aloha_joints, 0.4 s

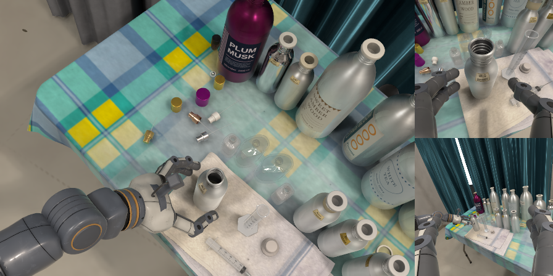R joints 57 92 39 86 -96 13, 489 -403 394, 78 63 -7, 60 -77 -20, 126, tips 0 -75 146, 12 74 147, -12 74 147. L joints -8 76 112 21 -26 63, 743 29 118, 74 -27 -62, -35 -94 -1, 73, tips 0 45 146, 12 -44 147, -12 -44 147. Torso joints 627. Camera 575 -61 830, 32 20 -93, 71 -70 10
[-0.144, 1.328, 0.112, 0.374, -0.459, 1.095, 0.58, 0.000, 0.045, 0.146, 0.012, -0.044, 0.147, -0.012, -0.044, 0.147, 0.996, 1.605, 0.039, 1.503, -1.678, 0.232, 1.00, 0.000, -0.075, 0.146, 0.012, 0.074, 0.147, -0.012, 0.074, 0.147, 0.627]

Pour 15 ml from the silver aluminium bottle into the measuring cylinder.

[-0.154, 1.305, 0.139, 0.376, -0.433, 1.096, 0.60, 0.000, 0.047, 0.146, 0.012, -0.046, 0.147, -0.012, -0.046, 0.147, 0.996, 1.604, 0.039, 1.504, -1.678, 0.232, 1.00, 0.000, -0.075, 0.146, 0.012, 0.074, 0.147, -0.012, 0.074, 0.147, 0.627]
